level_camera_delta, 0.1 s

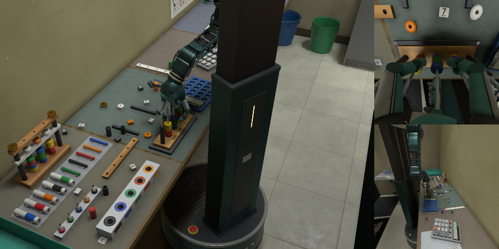R -49 922 1179, 0 100 0, 81 0 58, 49, tips 0 -33 152, 28 16 152, -28 16 152. Base. Camera 1008, 0 63 77, 100 0 0

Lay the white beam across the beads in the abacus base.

R500493500500500500501t500500500i500500500m500500500 B500500500
